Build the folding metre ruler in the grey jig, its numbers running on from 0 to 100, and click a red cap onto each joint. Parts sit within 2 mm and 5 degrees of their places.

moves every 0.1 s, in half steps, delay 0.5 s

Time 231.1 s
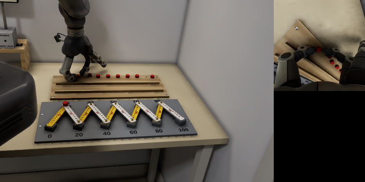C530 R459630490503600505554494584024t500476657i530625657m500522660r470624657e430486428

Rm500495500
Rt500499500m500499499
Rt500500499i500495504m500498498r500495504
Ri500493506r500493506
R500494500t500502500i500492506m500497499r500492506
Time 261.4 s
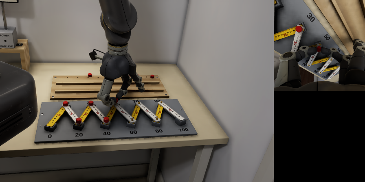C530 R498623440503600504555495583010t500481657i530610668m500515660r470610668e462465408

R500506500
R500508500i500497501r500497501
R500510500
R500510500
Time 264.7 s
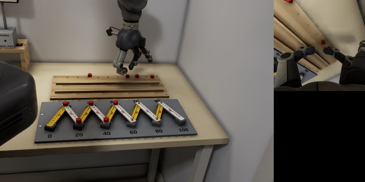C530 R507622497503600504555495584024t500475658i530624657m500523660r470624657e458496430

hold
R500500500
hold
R500502500
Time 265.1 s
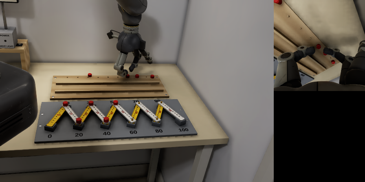C530 R508626499503600505554495584024t500475658i530624657m500523660r470624657e459499431

R500506500
R500512500497498500500
R500516500
R500516500500500500500
R500512500
R499510498
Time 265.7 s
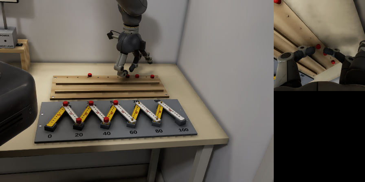C530 R508626499503600505554494584024t500475658i530624657m500523660r470624657e459499431

hold
hold
Rt500504501m500495500
hold
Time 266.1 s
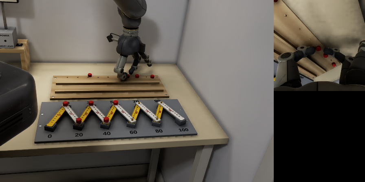C530 R508629499503600504554495584024t500475658i530624657m500523660r470624657e459502431

Rt500504501m500495500
Rt500504500m500495499
Rm500495500
Rt500503500m500495500
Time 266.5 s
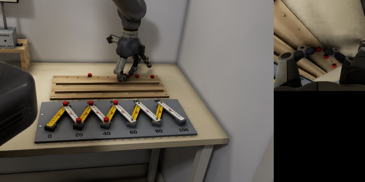C530 R508630499503600504554495584024t500475657i530624657m500522660r470624657e459502432

Rt500500499i500499501m500498499r500499501
Ri500494505m500498498r500494505
Ri500493506r500493506
R502496499t500502500i500492506m500496499r500492506
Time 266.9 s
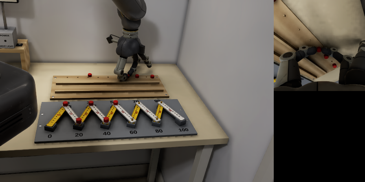C530 R508630499503600504554495584012t500480658i530624657m500516660r470624657e459502432

R502486499t500502500i500493505r500493505
R500474497i500494504m500497499r500494504
R500464490
R501462469500498500500
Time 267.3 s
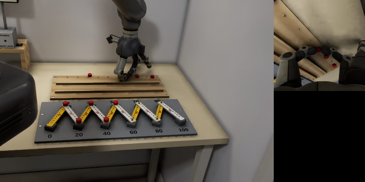C530 R508630499503600504554495584012t500480657i530620661m500515660r470620661e459502432

R504464443500496500500i500498502r500498501
R504472422500494500500
R506480408498494501500
R506488405498492501500
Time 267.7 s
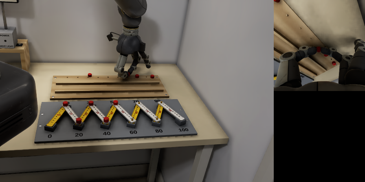C530 R508627498503600504554495584011t500480658i530613666m500514660r470613666e459500431

R505492407498492501500
R505494404498492501500
R505496404498492501500
R505498404497492500500
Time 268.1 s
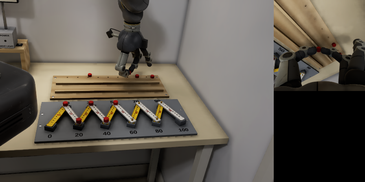C530 R509620484503600505551494586011t500480658i530611668m500514660r470610667e459487425

R505500404497492500500
R505502404498490501500
R507504403500490500500
R505506404500490500500
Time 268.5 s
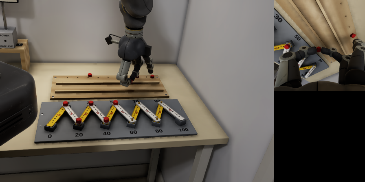C530 R510618463502600505545494589011t500480658i530611668m500514660r470610667e463474416

R503506408498490501500
R504510422498492501500
R505512439498494501500
R503514459498496501500
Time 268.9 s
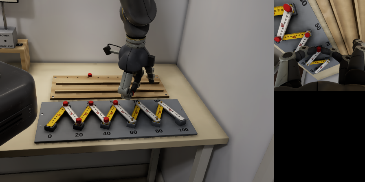C530 R511618442502600505539494592011t500480658i530611668m500514660r470610667e468466406

R500516477
R500512490
R500506497
R500502500500498500500
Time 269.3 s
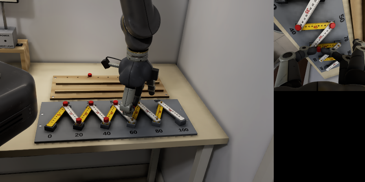C530 R512620423502600505532494595011t500480658i530611668m500514660r470610667e476461396

hold
hold
R501502502t500503499i500500499m500496498r500501500
R501504502t500505498i500499500m500493496r500498502
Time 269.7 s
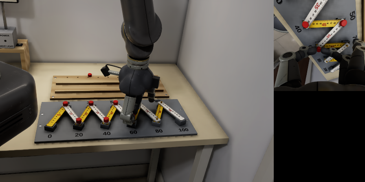C530 R512623419501600505531495595011t500480658i530611668m500514660r470610667e480462394

R500506500t500506497i500495503m500490495r500494504
R500508500i500492505r500492505
R500508500t500506497i500492505r500492505
R500508500i500492504r500492504
R500508500i500494503
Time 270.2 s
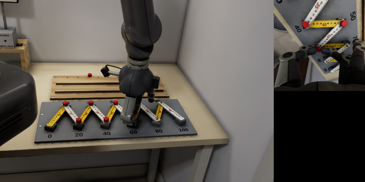C530 R512623419501600505530495595011t500480658i530610668m500514660r470611667e481462394

R500508500i500495502r500496502
R500510500i500496502r500496502
R500512500
R500510500
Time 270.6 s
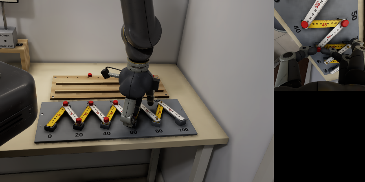C530 R512625419501600505530495595009t500481658i530602673m500513660r470602673e482464394

hold
hold
R500504500t500503499m500495498
R500500500t500500501m500499500
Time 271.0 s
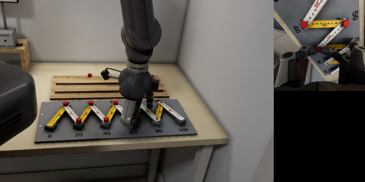C530 R512626419501600505530495595009t500481657i530597675m500514659r470597675e482464395

R500500500t500498500m500501500
R500500500t500497500m500502500
Rt500496500m500503500
R500500500t500494501i500509496m500507500r500509496
R500498500t500496500i500517491r500517491
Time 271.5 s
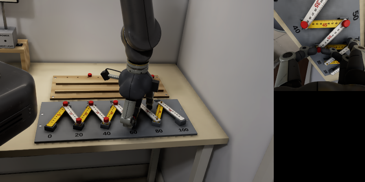C530 R512626419501600505530495595010t500481657i530595676m500514659r470595676e482464395

R500492500t500499501i500522486r500521487
R499480506i500518487r500518487
R500470513t500500501i500512490e470482504
R502470537499502498500i500507494r500508493
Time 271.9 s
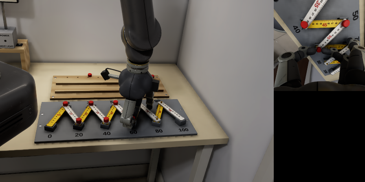C530 R512626419501600505530495595018t500477657i530597675m500518660r470597676e482464395

R504476566500504500500i500504497
R506486585500506500500r500503497
R508492593500508500500i500501499
R506496597500508500500
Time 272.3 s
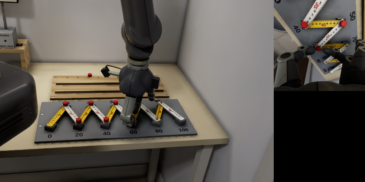C530 R512622420501600505530495595024t500475658i530619662m500522660r470618663e481463394

R505498599500508500500
R508500596502508499500i500504497
R507500599502508499500
R507502599502510499500i500502498
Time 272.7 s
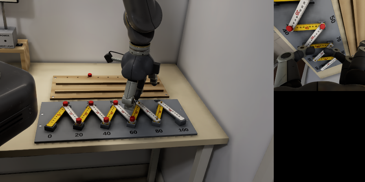C530 R513618435502600505534495594024t500475658i530625657m500523660r470624657e473463400

R506504597502510499500
R508506596502508499500
R508508596502508499500
R506510597500510500500
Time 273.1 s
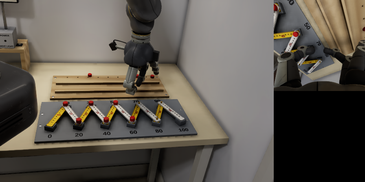C530 R515617456502600504540495592024t500475658i530623658m500523660r470624657e468470410

R506514595502510499500
R506518577502508499500
R503522559503508500500
R505522535
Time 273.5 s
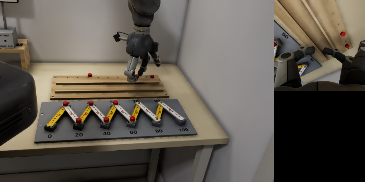C530 R516619481503600504547495588024t500475658i530624657m500523660r470624657e465485422

R504522515
R501514504502500499500
R501506502
hold
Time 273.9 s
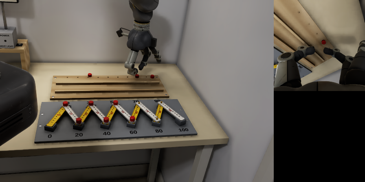C530 R517622497503600503553496585024t500475658i530624657m500523660r470624657e465498428

hold
hold
hold
R498506501
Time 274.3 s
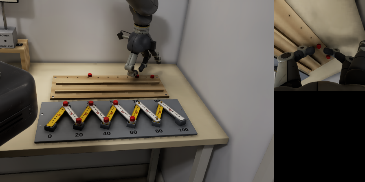C530 R518626500503600504554495584024t500475658i530624657m500523660r470624657e466505430

R498514501
R500518500
R500516500
R500512500
R500508500
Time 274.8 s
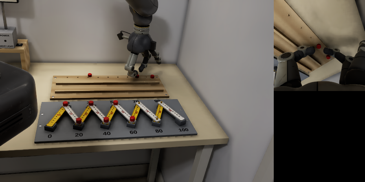C530 R518626500503600504554495584024t500475658i530624657m500523660r470624657e466505430

R500504500
hold
hold
Rt500505500m500496500
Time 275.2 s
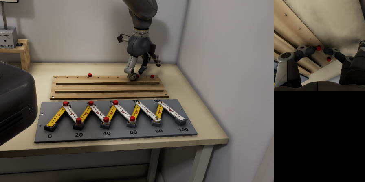C530 R518630501503600504554495584024t500475658i530624657m500523660r470624657e466507431

hold
Rm500496500
R500502500t500503500m500496500
Rt500503500m500496500
Rt500503500m500496500
Rt500499500m500500501
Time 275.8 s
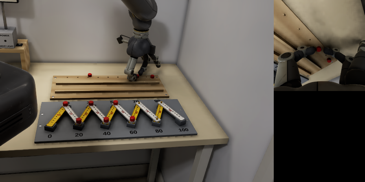C530 R518630501503600504554495584021t500477658i530624657m500521660r470624657e466508431

Rt500500499i500498502m500498499r500498502
R500498500i500494505r500496504
R500492500t500501500i500493506m500497499r500495505
R500480500i500494505r500493506
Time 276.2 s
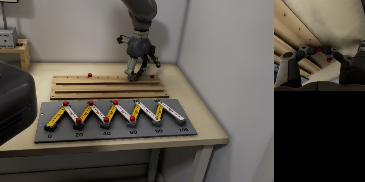C530 R518630500503600504554495584012t500481658i530624657m500516660r470624657e466508431

R500468497i500495504r500493505
R501462482t500502500r500496503e488460492
R500460459t500502499r500496503e488442484
R500464436i500498501m500497499r500496503e490428475
R502474416e495426468
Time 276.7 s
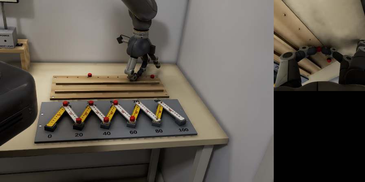C530 R518629501503600504554495584012t500480657i530619662m500515660r470621661e466506431

R502484406500502500500i500498501e501430466
R500490403i500497502e503438465
R500496403e505448465
R501500405
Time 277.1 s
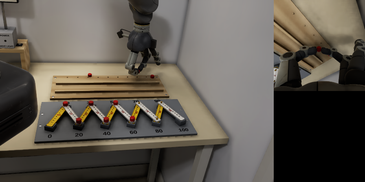C530 R518622496503600504554495584011t500481658i530615665m500515660r470615665e464498429

R501502405
R499504406498502501500
R500508413
R501512430
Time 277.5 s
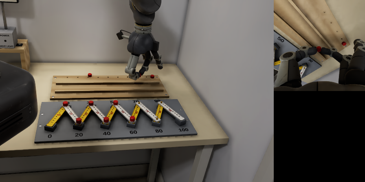C530 R518618474504600505554493584011t500481657i530612667m500515660r470611667e464479419

R500514452
R500518472
R500516484
R501510494498500501500
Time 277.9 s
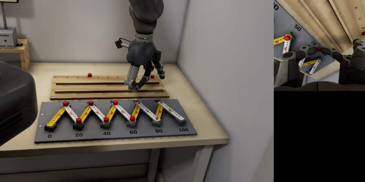C530 R518618453504600505555494583011t500481657i530611668m500515660r470611667e468471411

hold
hold
hold
R500504500t500503499m500494497r500499501
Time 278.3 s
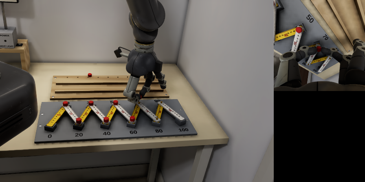C530 R518621444503600505555494583011t500481657i530611668m500515660r470611667e471470409

R500508500t500505498i500495503m500491495r500496502
R502508499t500506498i500492505m500491495r500495503
R502506499i500492505m500491495r500494504
R500506500i500492504m500491496r500492505
R500508500i500494503
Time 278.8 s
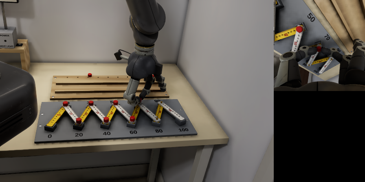C530 R518623443503600504555495583011t500481657i530611668m500515660r470611668e472471409

R500508500t500506497i500495502r500496502
R500510500i500496502r500498501
R500512500
R500514500i500497501r500498501
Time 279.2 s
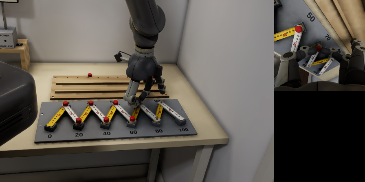C530 R518624443503600504555495583009t500482658i530604672m500514659r470607671e473472409

hold
hold
R500506500t500504499m500493497
R499500498t500501499m500497499
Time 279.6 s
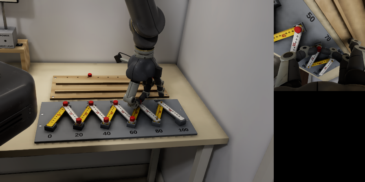C530 R518625443503600504555495583009t500482657i530597675m500514659r470600674e473473410

R499500498t500499500m500501500r500501500
R499500498t500498500m500502500
Rt500497500m500503500
Rt500495500m500504500
R500498500t500495500i500514493m500506500r500510493
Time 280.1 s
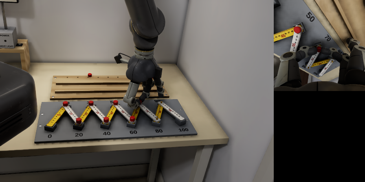C530 R518625443503600504555495583009t500481657i530594676m500514659r470598675e473473410

R501492502t500497501i500517491m500505501r500512492
R502480503i500520488m500503501r500518487
R504470512i500517488r500516489
R510468538i500512491r500512491
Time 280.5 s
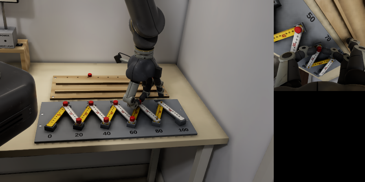C530 R518625443503600504555495583015t500479657i530594676m500517659r470600675e473472410

R516476564i500508494r500507495
R522486585i500504496r500503497
R525492595
R526498597r500502498e495552542
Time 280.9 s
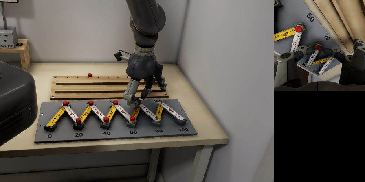C530 R518622443503600504555495583024t500475658i530613666m500522660r470614665e472471409

R526502600502498499500r500503497e498560542
R526504600i500503497r500503497
R526506597i500503497r500505496
R526510594i500506495r500503497
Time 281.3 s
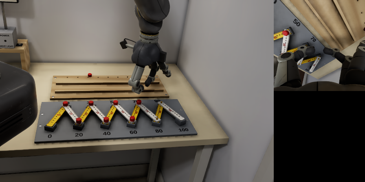C530 R522618459503600504555495583024t500475658i530623658m500522660r470622659e469474413

R524514591r500505496
R521518578i500505496r500504496
R517522560i500503497
R512526537
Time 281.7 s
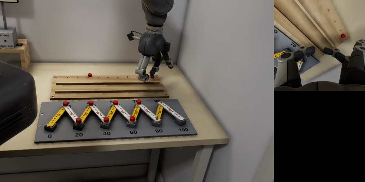C530 R529618483503600504555495584024t500475658i530618663m500522660r470621661e470492424

R505524516503498500500r500504496
R502516506
R501508502502500499500
hold
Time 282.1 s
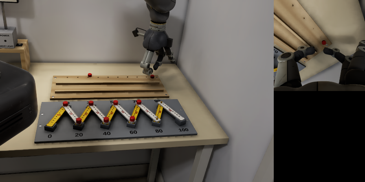C530 R533622500503600503555496584024t500475658i530623658m500522660r470622660e475511428

R500500500
hold
hold
R500506500
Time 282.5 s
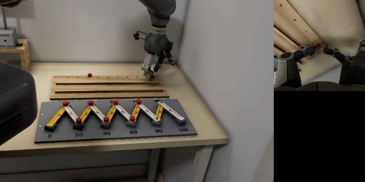C530 R534626503503600504554495584024t500475658i530625657m500522660r470622660e476516429

R498514501
R500518500
R500516500
R500512500
R500508500
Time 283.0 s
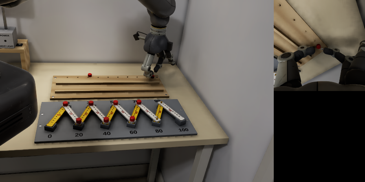C530 R534626503503600504554495584024t500475658i530625657m500522660r470622660e476516429

R500504500
hold
hold
Rt500505500m500495500r500503497
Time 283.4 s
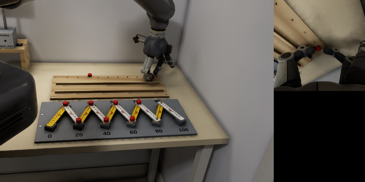C530 R534629503503600504554495584024t500475658i530625657m500522660r470622660e476519429

R500502500
Rm500495500
Rt500503500m500495500
Rt500503500m500495500
Rt500498500m500499500
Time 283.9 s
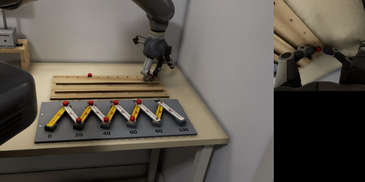C530 R534630503503600504554495584022t500476658i530625657m500521660r470621660e477519429

Rt500500499i500497503m500498498r500502498
Ri500493506r500499500
R500498500t500502500i500493506m500497499r500499501
R500490500t500502500i500495504r500499500
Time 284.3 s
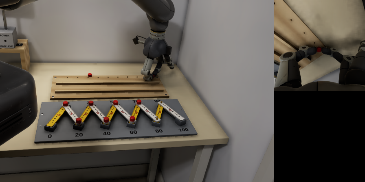C530 R534630503503600504554495584012t500480658i530625657m500516660r470621661e477520429

R500480497i500495504r500501499
R499468496i500495503m500497499
R501462482500498500500i500496503r500495503
R499462454t500502499i500497502r500495503
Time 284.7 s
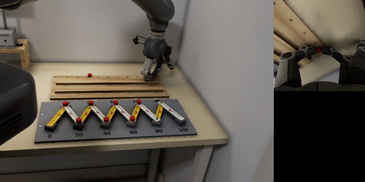C530 R534630503503600504554495584012t500480657i530619662m500515659r470616664e477519429

R498468430500496500500i500497502r500495503
R497476416500494500500
R498484407498492501500
R497490403498492501500e499430467
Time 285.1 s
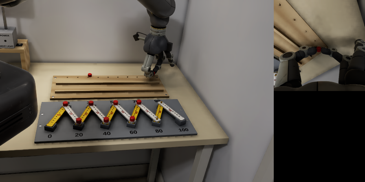C530 R534624501503600505554495584012t500480658i530613666m500515660r470616664e475512428

R498492402498492501500e501438466
R500494403498492501500
R500498403498492501500
R500500403498490501500
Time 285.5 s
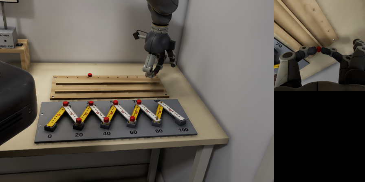C530 R533619486503600505551494586012t500480658i530611668m500515660r470612667e474497424

R498500404498490501500
R498502404497492500500
R498504404497492500500
R498506404498490501500
